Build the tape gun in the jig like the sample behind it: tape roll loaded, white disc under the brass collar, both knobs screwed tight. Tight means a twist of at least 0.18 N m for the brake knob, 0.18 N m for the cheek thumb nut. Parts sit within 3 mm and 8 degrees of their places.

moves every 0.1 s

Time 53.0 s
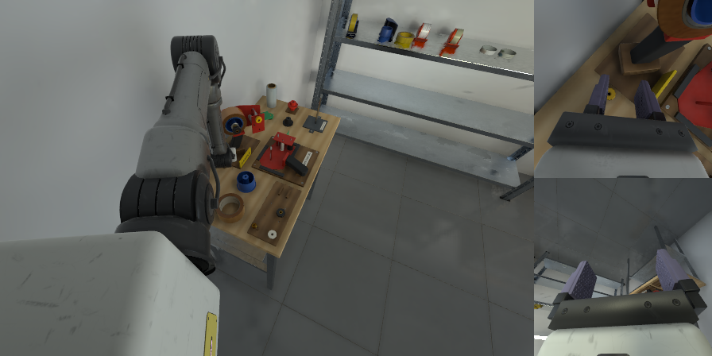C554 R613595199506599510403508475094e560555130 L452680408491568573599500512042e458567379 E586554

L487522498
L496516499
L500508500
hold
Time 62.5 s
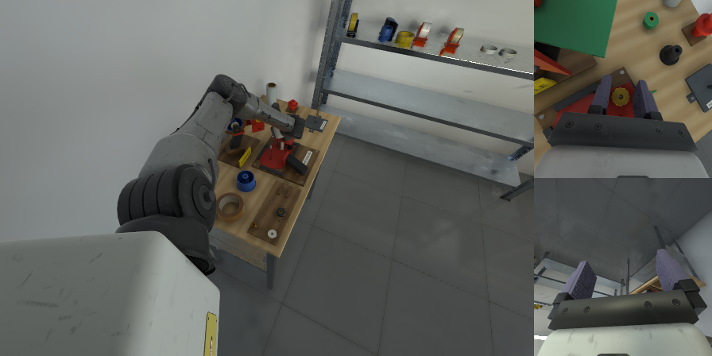C554 R612595200506599510403508477094e558555133 L512674443462567563585499553036e473594381 E586554

L497500495500459501464
L499500495500477501500
L499500500501502500500
L501500505501527500500
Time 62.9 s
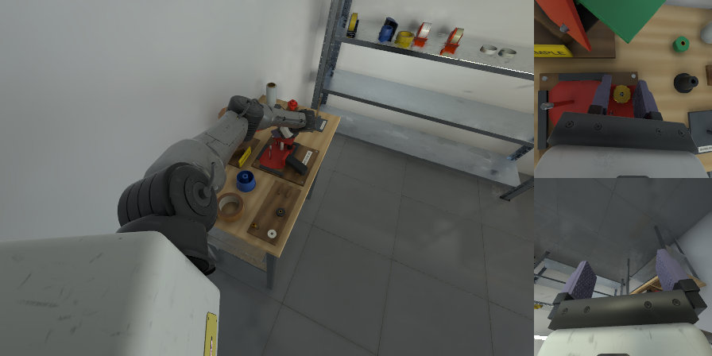C554 R612595200506599510403508477094e558555133 L512675442442567546562499578036e482603377 E586554

L502499506500544500500
L505500504500551500500
L506500503500553500500
L506499502500552500500
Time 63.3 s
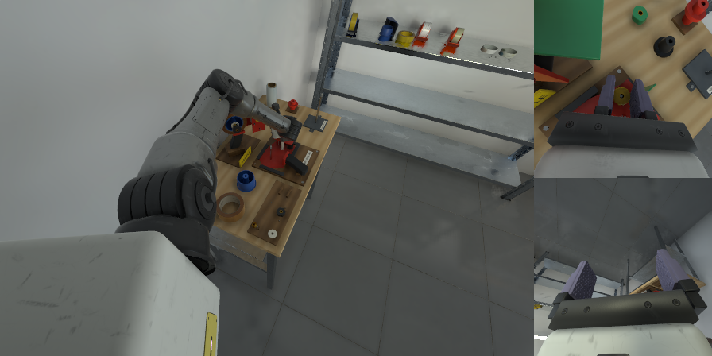C554 R612595200506599510403508477094e558555133 L513675443485567573598499520026e468586383 E586554

L505500501500543500510
L503500500500525501500
L502500500499511501500
hold
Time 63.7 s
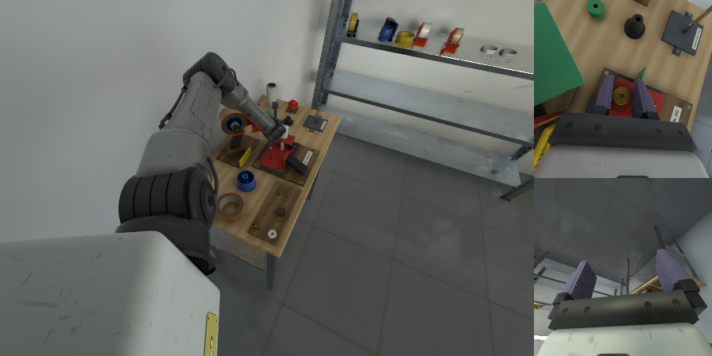C554 R613594199506599510403508475094e560554130 L511674439515567573598500480035e462578379 E586554

hold
hold
hold
hold
L498499501501479499500
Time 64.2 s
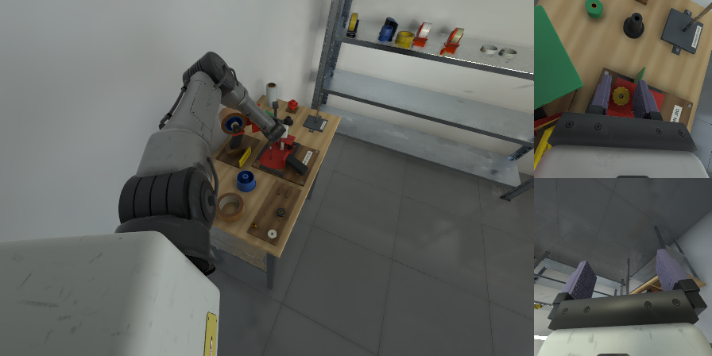C554 R612595200506599510403508477094e558555133 L514675444514567573598500481036e464579384 E586554

L495499502501458499500
L495501499500448500500e520534494
L494501497499447500500e528540492
L496500496500448500500e535541488
